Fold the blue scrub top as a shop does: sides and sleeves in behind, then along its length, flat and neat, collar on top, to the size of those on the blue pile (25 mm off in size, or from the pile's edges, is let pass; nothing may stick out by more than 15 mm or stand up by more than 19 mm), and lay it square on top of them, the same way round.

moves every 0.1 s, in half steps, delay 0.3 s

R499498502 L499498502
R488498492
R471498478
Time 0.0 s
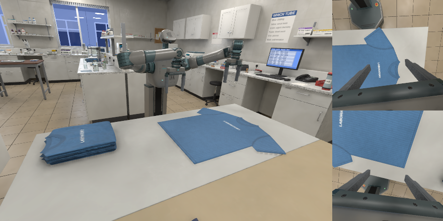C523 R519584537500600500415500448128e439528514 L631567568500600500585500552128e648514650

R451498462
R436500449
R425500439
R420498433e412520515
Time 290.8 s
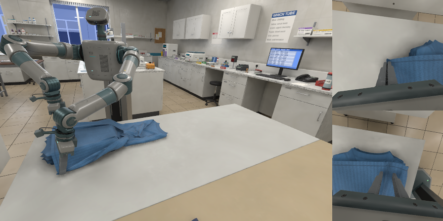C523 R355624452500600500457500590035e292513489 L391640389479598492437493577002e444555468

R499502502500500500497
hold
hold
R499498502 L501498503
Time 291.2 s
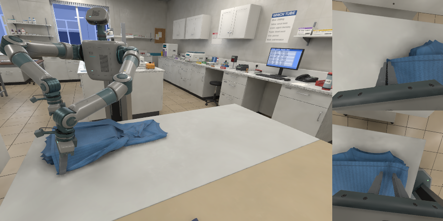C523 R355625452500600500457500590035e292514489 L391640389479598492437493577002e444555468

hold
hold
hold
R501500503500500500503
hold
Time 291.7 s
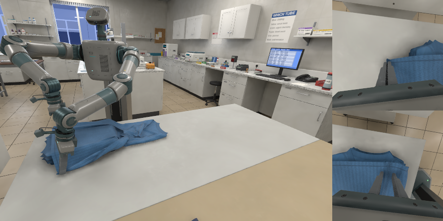C523 R355625452500600500457499590032e292514489 L391640389479598492437493577002e444555468

R502500501500500500497
R501500498498500499500
R503500495
R504500493498500499497
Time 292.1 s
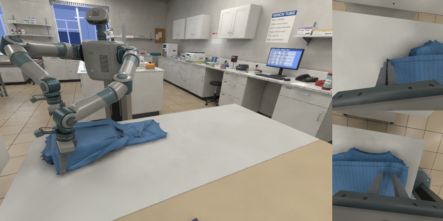C523 R355625452500600501457499590035e292514489 L391640389479598492437493577002e444555468

R506500492
R504500493498500499497
R504500493
R502500497498502499497
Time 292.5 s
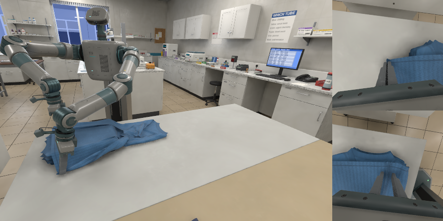C523 R356625451500600500457500590029e292514488 L391640389480598492437493577002e444555468

R501500498
R500500500500500500497
hold
R499500502500500500497
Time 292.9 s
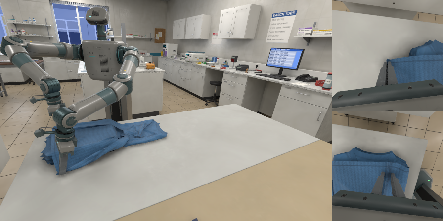C523 R356625450500600500457500590024e293515488 L391640389479598492437493577002e444555468

R499500502
R499500502500500500497
hold
R500500500498500499497
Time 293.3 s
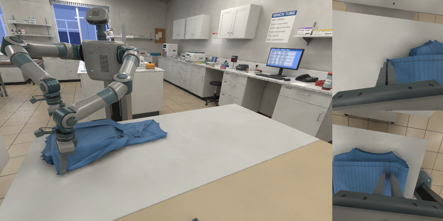C523 R356625450500600500457500590018e293515488 L391640389479598492437493577002e444555468

hold
R499500502498500499497
hold
R499500502500500500497
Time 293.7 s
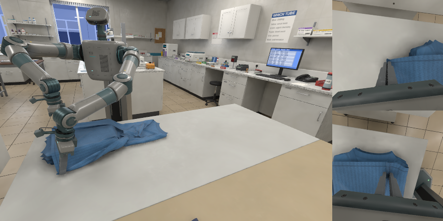C523 R356625450500600500457500590012e293515488 L391640389479598492437493577002e444555468

hold
R500498500500500500497
R501494498
R502490494
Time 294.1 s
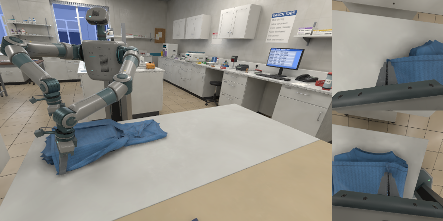C523 R356625450500600500457500590003e293515488 L391640389479598492437493577002e444555468

R503488492499500502507
R504488491
R505492489
R506494487
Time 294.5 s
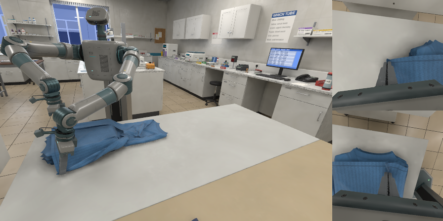C523 R357624449501600500457500590002e293514488 L391640389480598492437493577002e444555468

R506498487
R506498492
hold
hold
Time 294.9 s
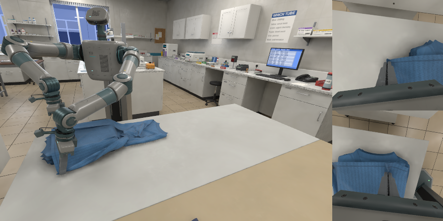C523 R357623447500600500457500590003e295514488 L391640389479598492437493577002e444555468

hold
hold
R500498500500500500525
R501500498
R502500497
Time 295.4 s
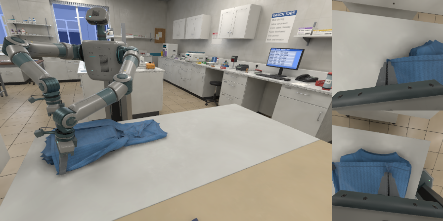C523 R358623446500600500457500590003e295515488 L391640389479598492437493577002e444555468

R502500497
R503498495
R503498492
R504498491
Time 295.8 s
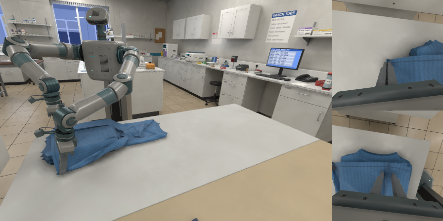C523 R358623445500600500457500590028e296515487 L391640389479598492437493577002e444555468

R504498491
R505498489
R506498487
R507498486
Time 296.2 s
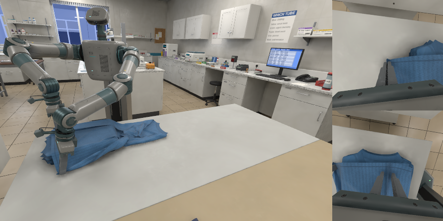C523 R359623444500600500457500590028e297516487 L391640389480598492437493577002e444555468

R508496484
R509492487
R508486488
R510474492
